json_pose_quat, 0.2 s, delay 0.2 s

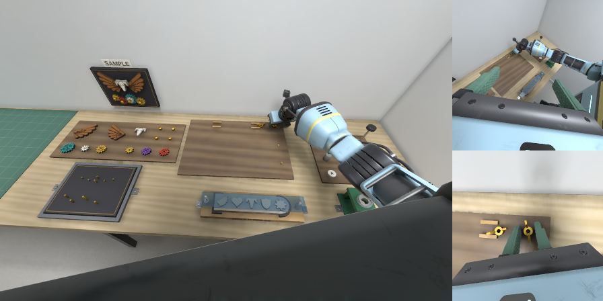R 699 -356 26, 50 1 -87, 2 -100 0, 29. L 401 59 578, 27 -72 -64, -94 -35 0, 110. Base. Head -11 51. Camera 136 -15 596, 62 -12 -78, -20 -98 0
{"right": {"position": [0.699, -0.356, 0.026], "rotation": [0.001, -0.966, -0.011, -0.260], "gripper": 0.029}, "left": {"position": [0.401, 0.059, 0.578], "rotation": [0.243, 0.743, -0.516, 0.351], "gripper": 0.110}, "base": [0.000, 0.000, 0.000], "head": [-0.200, 0.890]}

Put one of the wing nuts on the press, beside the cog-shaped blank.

{"right": {"position": [0.699, -0.356, 0.024], "rotation": [0.000, -0.966, -0.011, -0.260], "gripper": 0.014}}
